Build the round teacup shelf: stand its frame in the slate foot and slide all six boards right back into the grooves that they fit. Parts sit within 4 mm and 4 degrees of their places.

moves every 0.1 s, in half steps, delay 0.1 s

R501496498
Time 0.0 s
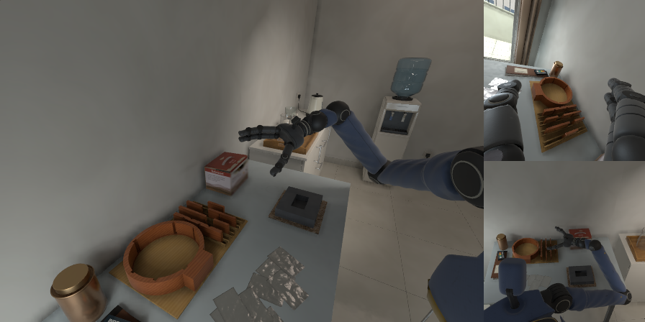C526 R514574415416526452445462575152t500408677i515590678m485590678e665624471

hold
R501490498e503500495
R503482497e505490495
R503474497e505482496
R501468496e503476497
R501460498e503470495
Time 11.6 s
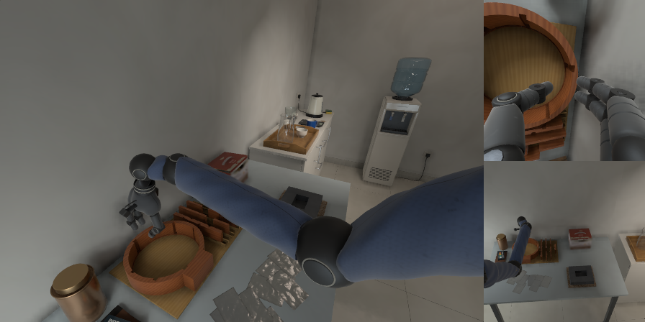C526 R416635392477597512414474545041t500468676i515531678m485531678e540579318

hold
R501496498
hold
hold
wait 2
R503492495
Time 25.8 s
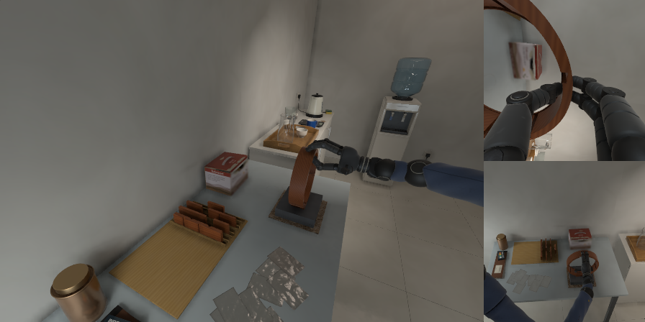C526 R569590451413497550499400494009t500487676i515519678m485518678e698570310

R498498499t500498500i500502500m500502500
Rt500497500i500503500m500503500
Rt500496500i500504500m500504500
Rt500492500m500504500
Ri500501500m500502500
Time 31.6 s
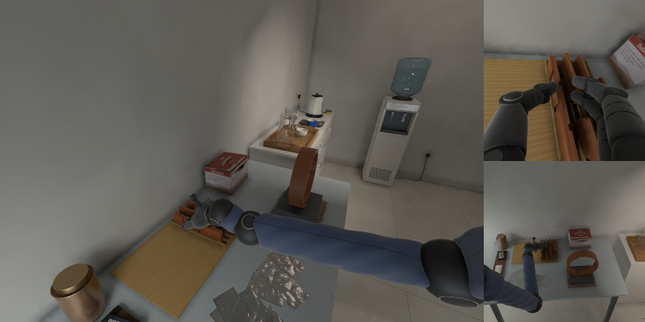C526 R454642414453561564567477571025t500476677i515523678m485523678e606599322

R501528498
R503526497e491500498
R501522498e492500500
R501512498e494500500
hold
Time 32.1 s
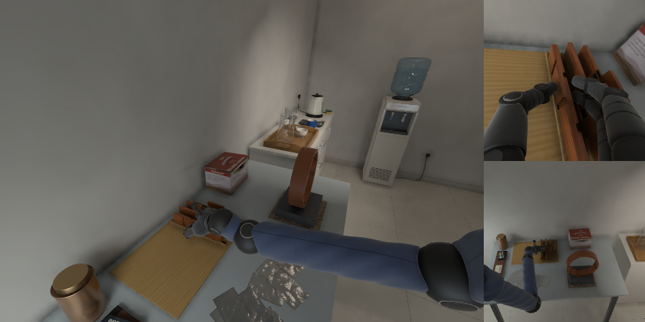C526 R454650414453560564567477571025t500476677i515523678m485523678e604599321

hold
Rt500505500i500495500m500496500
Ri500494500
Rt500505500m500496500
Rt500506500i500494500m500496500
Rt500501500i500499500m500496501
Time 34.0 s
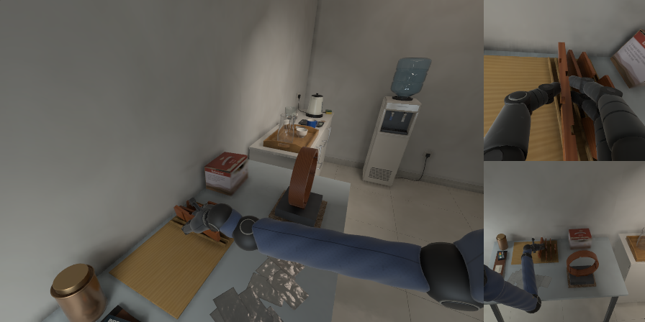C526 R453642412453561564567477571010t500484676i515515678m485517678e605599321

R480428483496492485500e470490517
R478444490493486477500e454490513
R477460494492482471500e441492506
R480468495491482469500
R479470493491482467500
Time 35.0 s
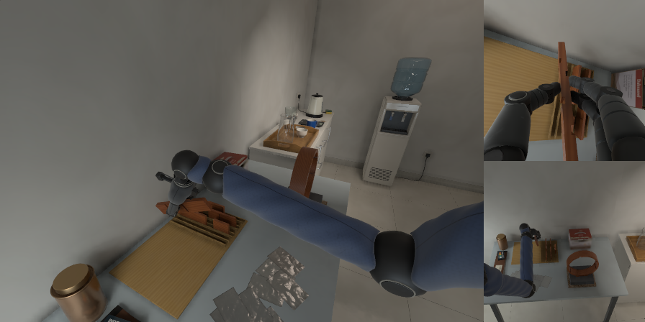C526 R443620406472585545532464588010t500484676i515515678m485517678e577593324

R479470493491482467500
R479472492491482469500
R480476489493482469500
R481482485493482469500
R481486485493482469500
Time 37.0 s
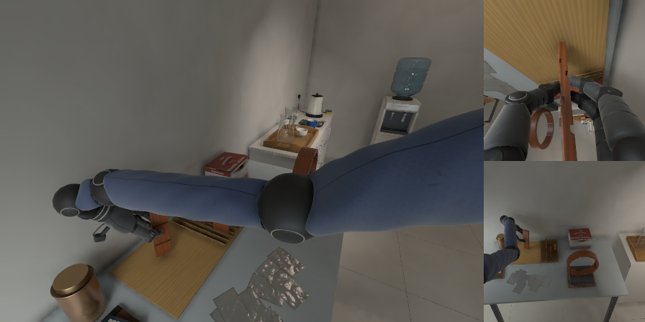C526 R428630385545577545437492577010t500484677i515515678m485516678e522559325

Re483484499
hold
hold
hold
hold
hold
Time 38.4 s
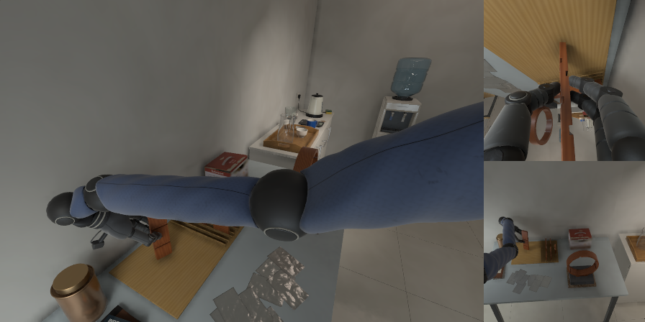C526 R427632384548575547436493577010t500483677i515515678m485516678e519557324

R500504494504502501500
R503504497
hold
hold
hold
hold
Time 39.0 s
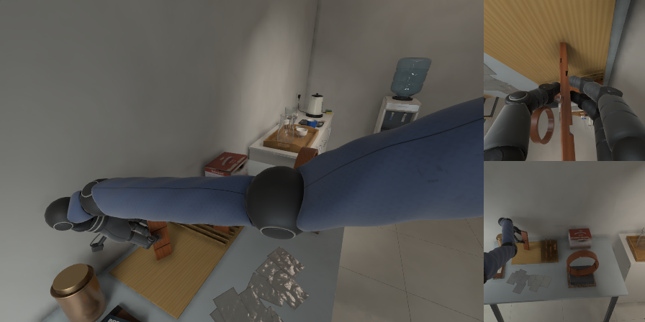C526 R427634383548573548437491577010t500483677i515515678m485516677e517556323

R503498497t500507497i500495498m500494497
Rt500499500i500499500m500499500
Rt500498500i500502500m500501500
Rt500498500i500503500m500503500
Rt500497500i500504500m500504500
Rt500492500i500508500m500509500
Rt500484500i500515500m500516501
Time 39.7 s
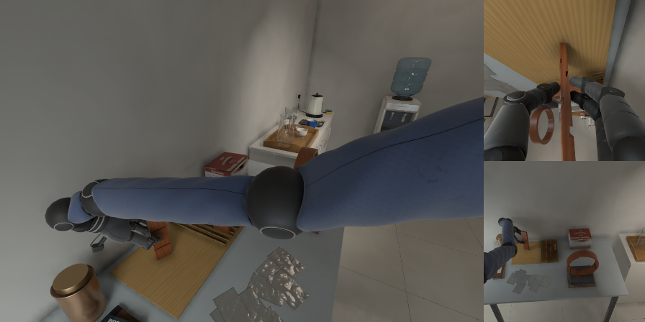C526 R427634383548573548437491577017t500480677i515519678m485520678e517556323

Ri500515500
Rm500509500
R503494497501500502500
R503490497502494506500
R505484496503488512500
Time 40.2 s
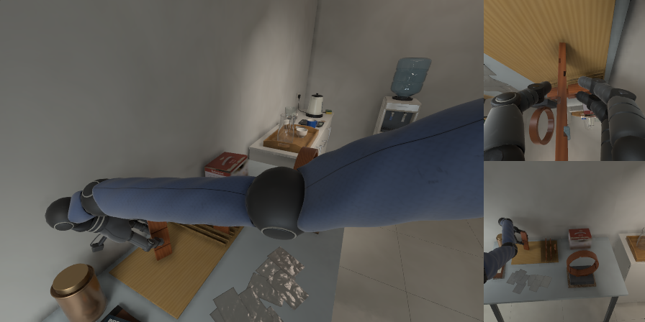C526 R427634383547574548437490577047t500465677i515534678m485534678e517556323

R509478495506482519500
R512472497507478525500
R510464499508478527500
R508456500508480529500
R507448502507482531500
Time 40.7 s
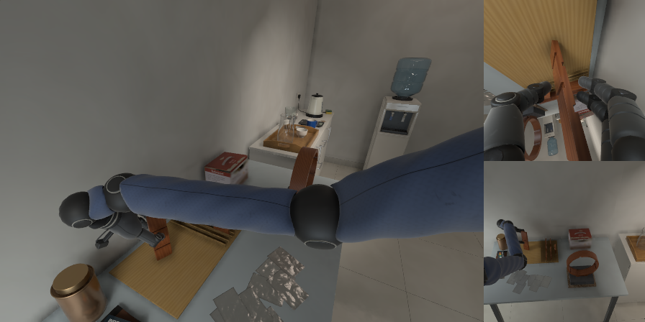C526 R428628383525577558428474565048t500464677i515535678m485535678e538570330

R507442504505486532500
R509440502503488532500
R512444499499490534500
R513456501495494535500
R511468501492496536500
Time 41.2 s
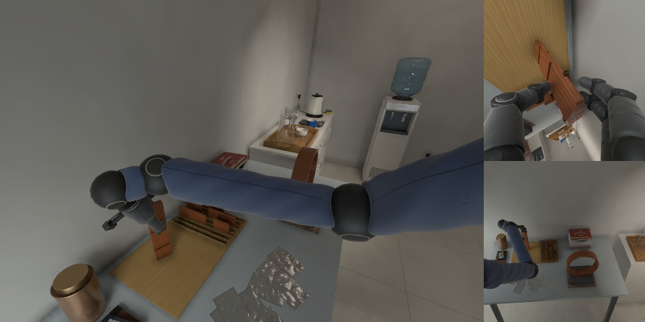C526 R429614384493578562432450554048t500464677i515535678m485535678e560576340

R509480504489496534500
R509488504487498535500e560512514
R509494502485498534500e555516505
R509496504482498532500e551524490
R509498504478500531500e545530475
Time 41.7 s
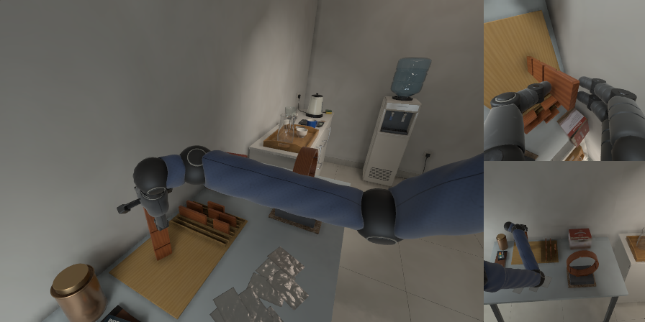C526 R430609384466578553449437559048t500464677i515535678m485535678e577581343

R507498504477500529500e536532465
R508502506477500527500
R507506504477500527500
R509514504476498526500
R508520506474498526500
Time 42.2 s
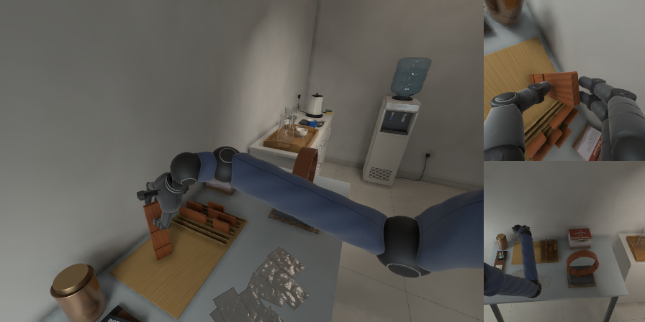C526 R431610386444575534467441574048t500464677i515535678m485535678e586591332

R507532509472496525500
R507540509473496522500
R506546507473494522500
R507548504471492521500
R509548502470490519500
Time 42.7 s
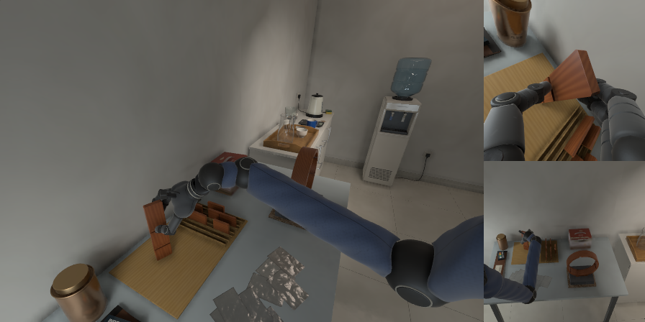C526 R432620388429568515474454585048t500464677i515535678m485535678e588597321

R510544499470488519500
R510532499471486517500
R509520502471484515500
R507510502474482510500
R505502503479482506500
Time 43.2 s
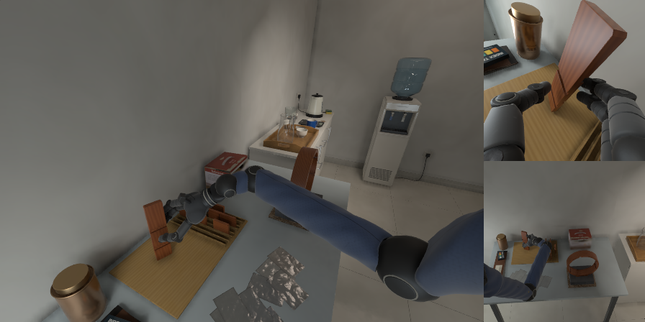C526 R434631388418556489470474592048t500464677i515535678m485535678e584596322

R502498501485484504500
R502496501488488503500
hold
R502494499498498499500
hold
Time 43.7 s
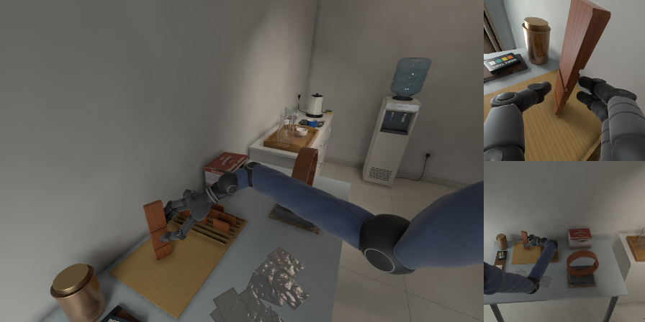C526 R434632388418550472460486590048t500464677i515535678m485535678e579589331

hold
hold
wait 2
R502496499
hold
hold
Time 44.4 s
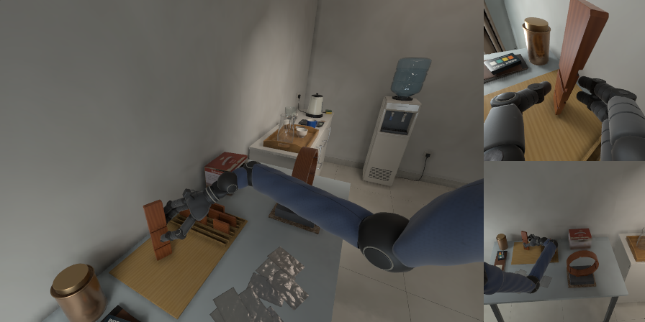C526 R434632389419550471459486590048t500464677i515535678m485535678e578588332

hold
R499498496t500506500i500494500m500492500
R497500497m500490500
Rt500506500m500495500
Rt500505500i500494500m500496500
R501496498t500504499i500497499m500499500
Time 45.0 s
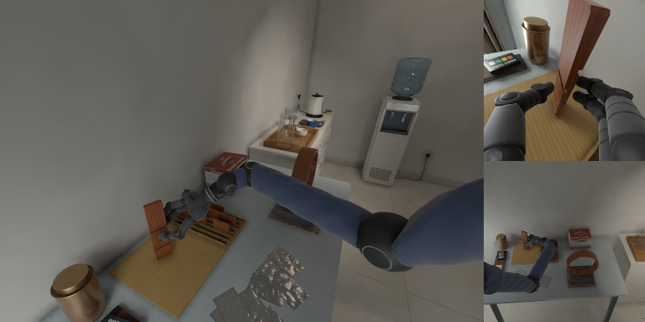C526 R434632389419550471459486590035t500471677i515529678m485527678e577588332

Rt500508498i500494499m500494499
Rt500503500i500498500m500499500
Rt500502500i500498500m500498500
Rt500503501i500496501m500496501
Rt500504500
Rt500504500i500495500m500495500
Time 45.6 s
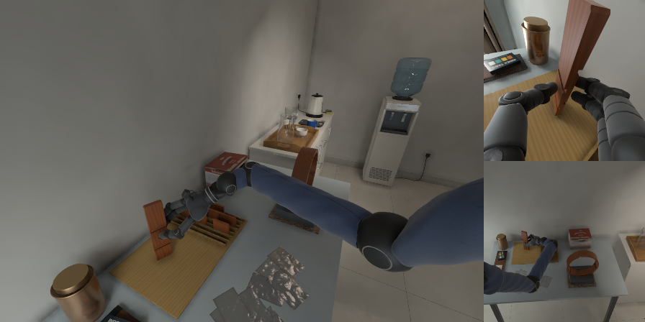C526 R434632389419550471460486590026t500476676i515524678m485524678e577588332

Rt500505500i500494500m500494500
Ri500494500m500494500
Rt500504500i500495500m500495500
Rt500503499i500497499m500497499
Rt500509496i500493497m500493497
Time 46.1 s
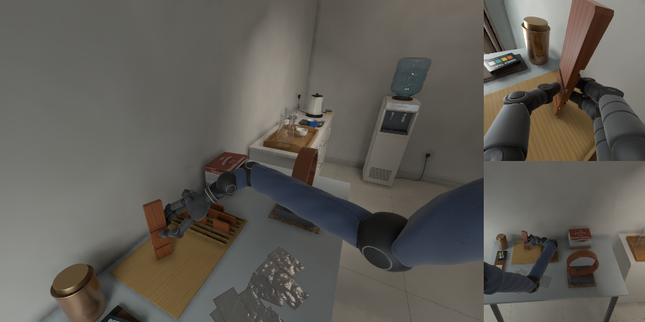C526 R434632389419550471459486590013t500482677i515517679m485517679e577588332

Rt500516493i500488495m500489495
Rt500517492i500487494m500488495
Rt500517492i500486494m500488495
Rt500517493
R501490498i500487495m500488495
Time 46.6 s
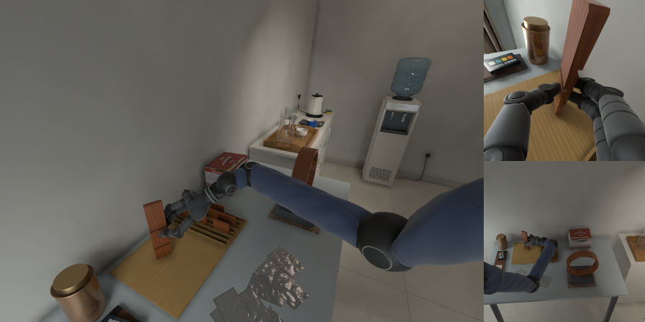C526 R434632388419551471459486590010t500483676i515516678m485515678e577588332

R501466498
R508440500
R531426508501500498500e544482544
R558424515505498495500e582472570
R584432518505500495500e591478557
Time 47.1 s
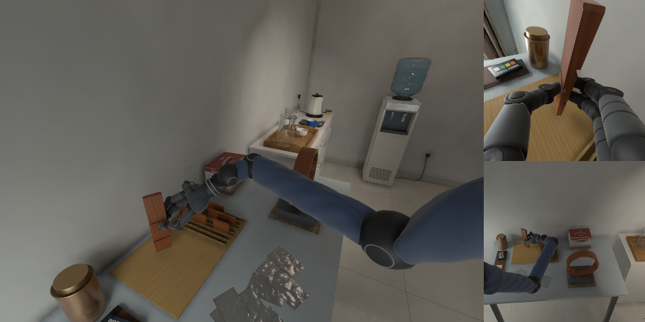C526 R436623389419552472460486591010t500484676i515516678m485515678e582587335

R598448514503502497500
R605464510503506497500
R609472508503510497500
R611478503504514499500
R613484501502516501500e592526457
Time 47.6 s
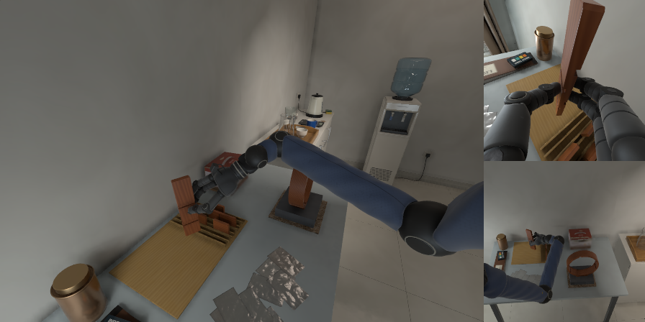C526 R462610393420557479464484592010t500484676i515516678m485515678e608588340

R615490500502518501500e588528446
R615492502502520501500e589526439
R613496501501522502500e587526433
R613498501501524502500e583524426
R613502501501524502500e579522419
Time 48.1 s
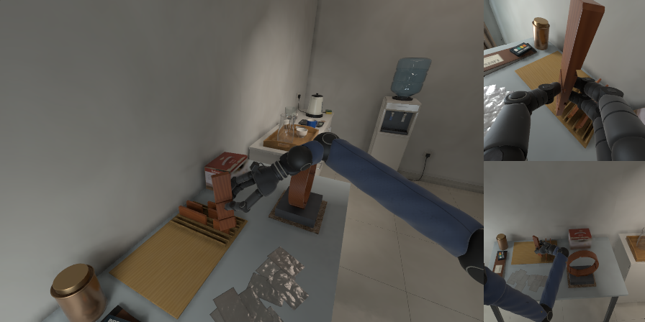C526 R492608394418556495481481596010t500484676i515516678m485515678e634595324

R613502503501526504500e575518414
R613504503501528504500e570516409
R613506503501528502500e561514408
R612506505499528502500e552512406
R610506508499528504500
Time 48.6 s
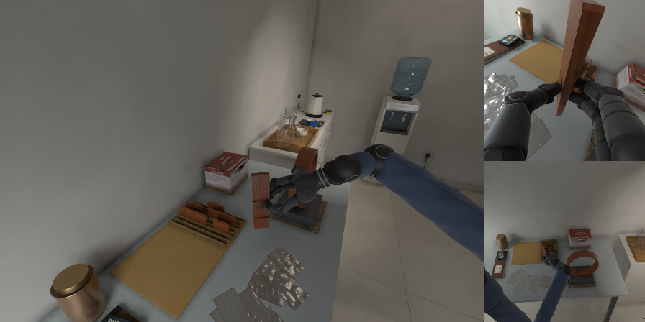C526 R522609395418555515505480598010t500484676i515516678m485515678e654600300

R611508510499530502500
R610510514499532502500
R607510519499532502500
R606510522499532502500e515504423
R604508528497532503500e506504434
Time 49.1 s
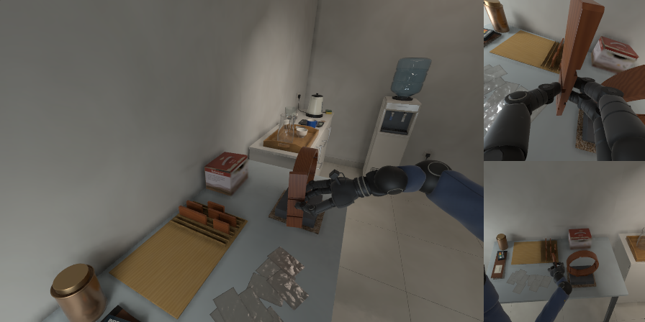C526 R552612400424553536532483593010t500484676i515516678m485515678e666601276

R601510533497532505500
R596510543495534504500
R588510554495534504500
R572510571495532505500
R553510585495528505500
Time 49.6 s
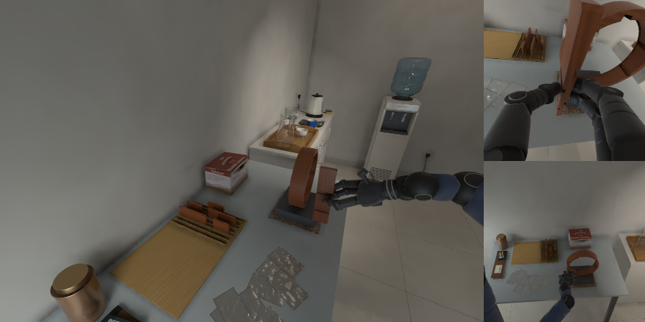C526 R577614409434553554557488582010t500484676i515516678m485515678e668601263

R518510586497522503500
R487510577499514502500
R467504553501508502500
R463498529
R474494512
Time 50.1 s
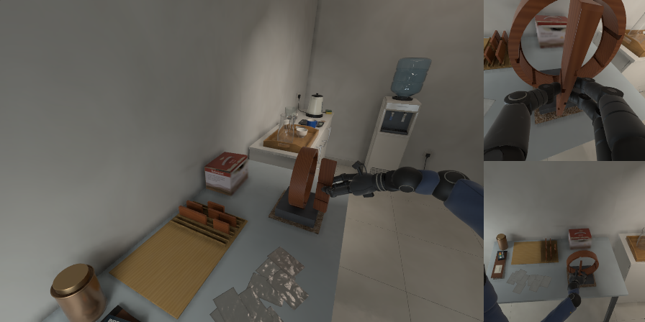C526 R584618432443552563572494570010t500484676i515516678m485515678e661604273

R488496503
hold
hold
hold
hold
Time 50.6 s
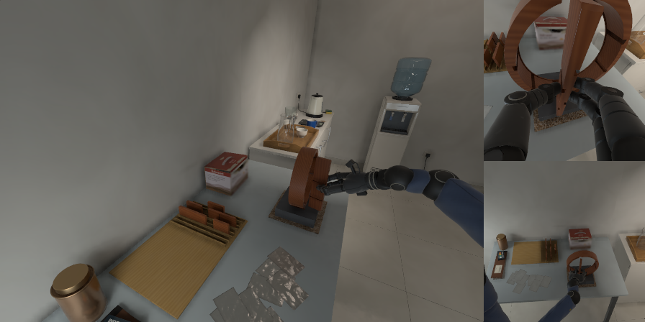C526 R581618434443552564572493569010t500484676i515516678m485515678e658604275

hold
R497496497
hold
R499498498
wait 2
R495498504504498499500
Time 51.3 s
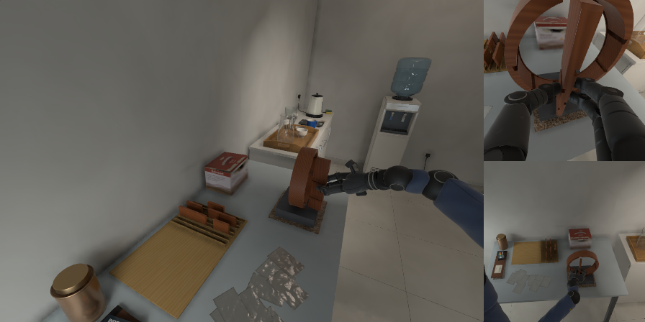C526 R581618434444552564572493569010t500484676i515516678m485515678e658604275

R490498509508496498500
R488498508
R490496503
R493496498
R495496495
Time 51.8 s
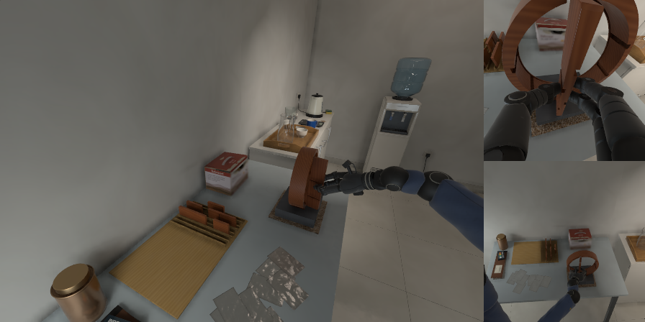C526 R578618436443550565571490570010t500484676i515516678m485515678e657605276

R494496493
R496496495501498502500
R500496500501490502500
R502496506500482500500
R503496510500478500500t500517492m500489496
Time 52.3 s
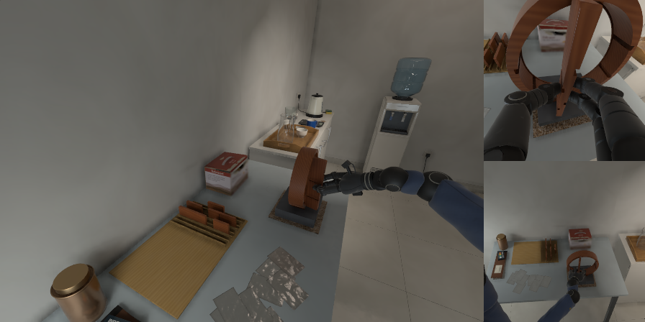C526 R577618435441550563569491572010t500484676i515516678m485515677e657604277

R501496512500478500500
R499496511500482500500e519484551
R498496507500486500500
R497496503
hold
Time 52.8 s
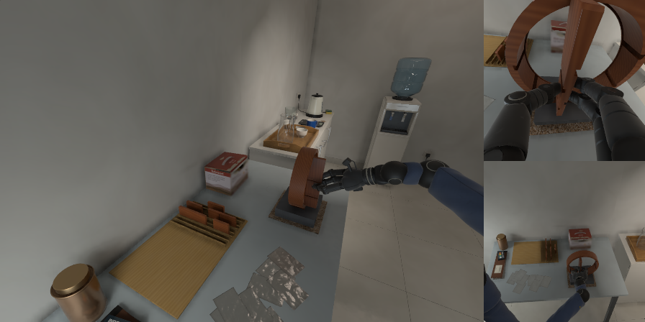C526 R577618438431550552555490583010t500484676i515516678m485515678e664600289

hold
R487496506
R476496511
R471496515
R470496513
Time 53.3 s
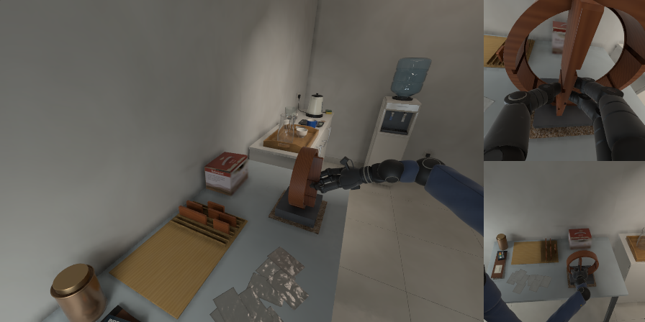C526 R574618439430550551555491583010t500484676i515516678m485515678e663599291

R472496512
R476496511
R481494507
R487496504
hold
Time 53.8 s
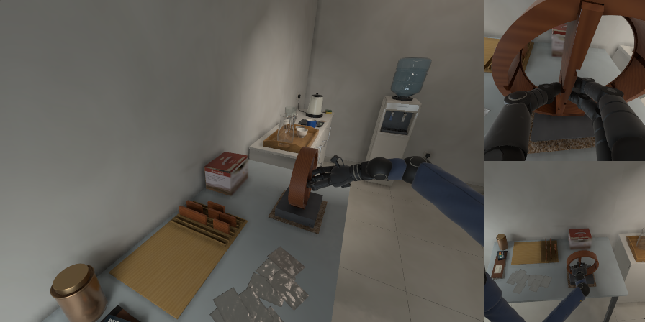C526 R568618443430550551555491583010t500484676i515516678m485515678e659600296

hold
hold
Rt500509497i500493498m500494498
Rt500499500i500499500m500499500
Rt500498500i500501500m500501500
Rt500497500i500503500m500503500
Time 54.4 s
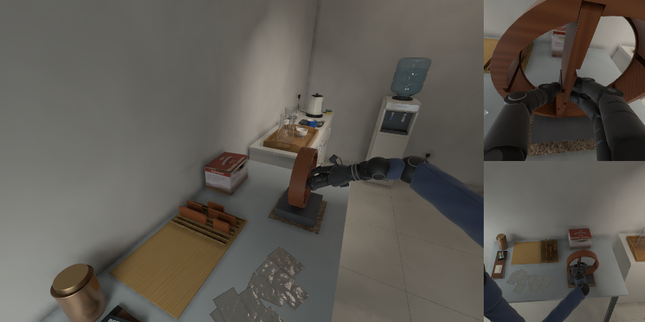C526 R567618443430550552555491583012t500482676i515517678m485516678e659600296

Rt500497500i500504500m500504500
Rt500496500i500505500m500506500
Rt500496500
Rm500503500
hold
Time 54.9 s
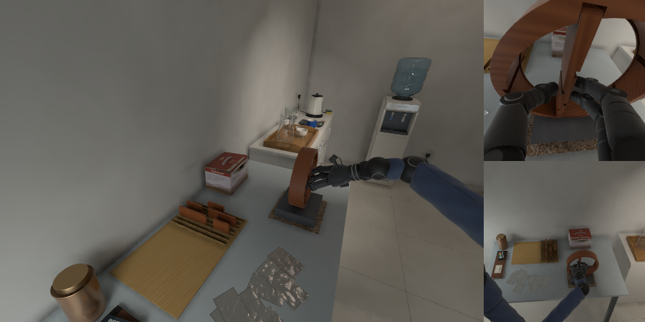C526 R567618443430550552555490583023t500477676i515522678m485522678e659600296

Rt500499500
R512496492
R536496479
R558496463499498498500
R569494449499498496500
R559490431497500490500
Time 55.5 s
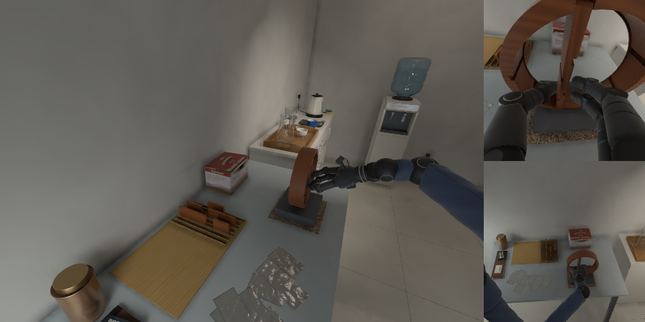C526 R574618439431551551554490583025t500476676i515523678m485523678e664599292

R530482410493502481500
R496476399494506479500e523498450
R467474399498508484500e496512441
R441472409501508489500e471522442
R419468428505508495500
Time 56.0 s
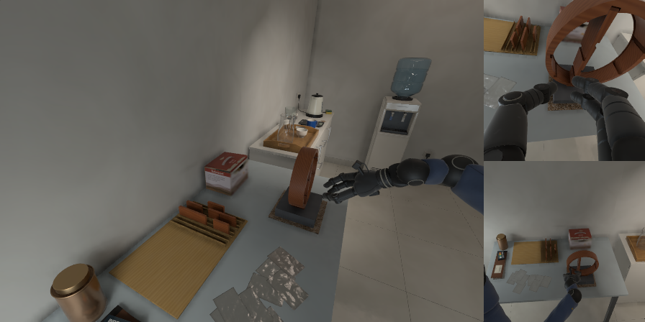C526 R581614418439561551556486582025t500476676i515523678m485523678e672599275

R405468446505508496500
R397470461506506498500
R393470475506504498500
R390474486503502497500
R388476495503502495500
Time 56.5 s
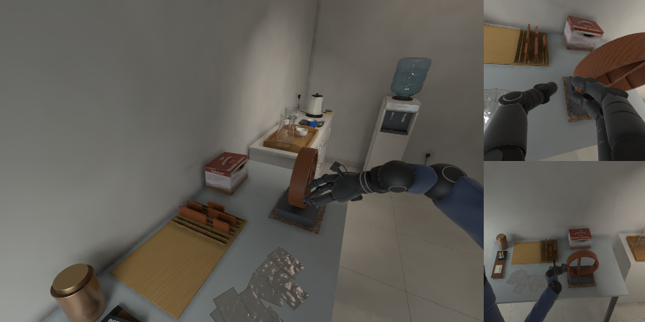C526 R558607403446561558561480577025t500476676i515523678m485523678e654607266

R390478502503500495500
R390480507501500496500
R391484512501500496500
R393488518498500494500
R393492520498498494500e443496570
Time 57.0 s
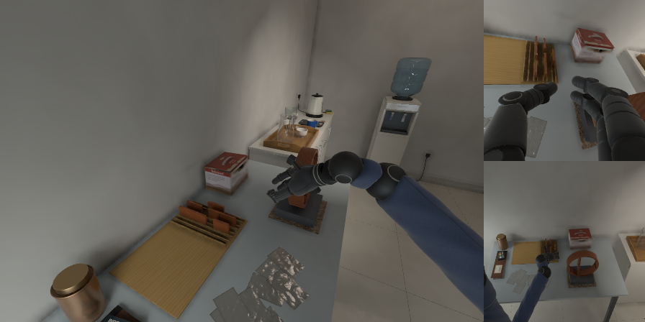C526 R525601404450563560560476576025t500476676i515523678m485523678e631611275

R395496524498498494500e462490584
R398500527e465484589
R398504529499500496500e464480592
R398510529499500496500e462476592
R399516533499500498500e461472588
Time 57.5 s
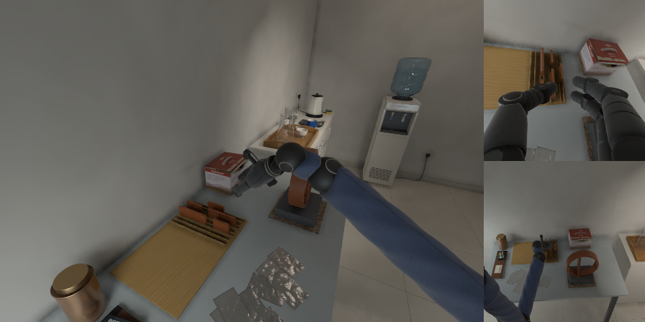C526 R499602411452566558559475577025t500476676i515523678m485523678e618608297

R402524534e457470583
R406530533501502502500
R409538532502504501500
R411544532504504505500
R416554532507506509500e456472550
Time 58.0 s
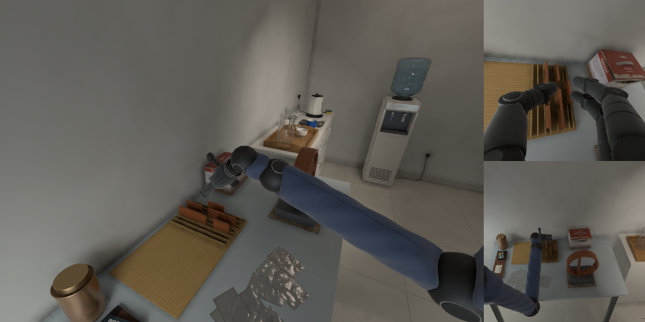C526 R471609421454568558559475576025t500476676i515523678m485523678e607600319

R421564529509508510500e458474543
R429572527512510513500e454480528
R442578521512510513500e450490508
R456576515512508511500e451496497
R473566508509506510500e462500490
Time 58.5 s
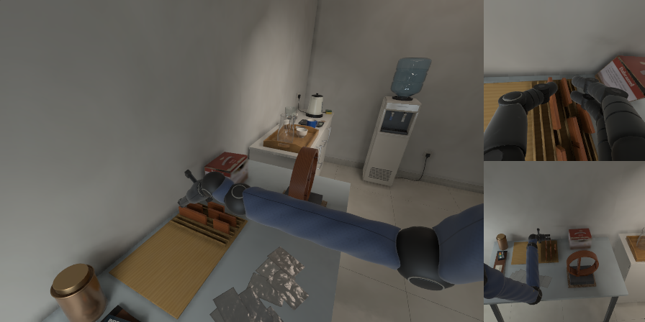C526 R447629431455559566567474569025t500476676i515523678m485523678e594594328

R492554500e476502490
R501534498
R503514497
R503502497
hold
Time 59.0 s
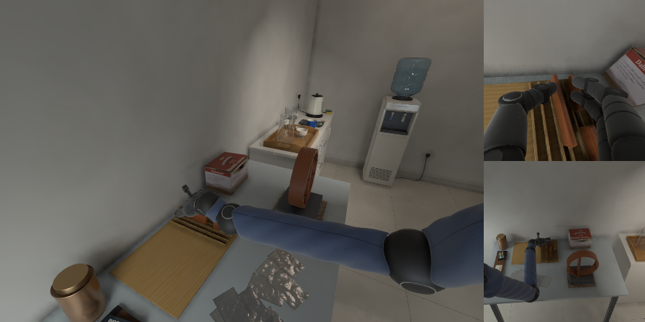C526 R443641432454555570570474566025t500476676i515523678m485523678e589595326

hold
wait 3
R504494499
hold
R503494497
hold
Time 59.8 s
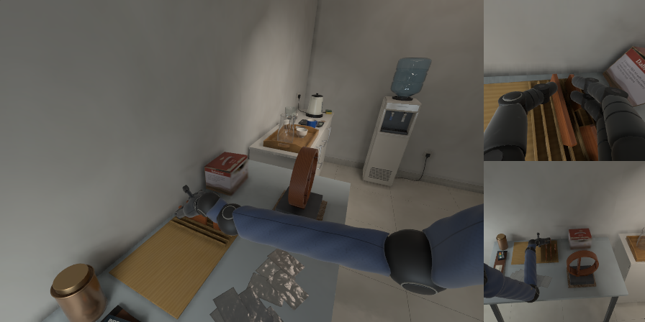C526 R444641432454555570570475566025t500476676i515523678m485523678e589595326

hold
R499510498500502500500t500502500i500498500m500498500
R499526498t500504499i500496499m500497499
R499532496501502502500t500502500i500498500m500498500
R499528498t500504499i500496499m500496499
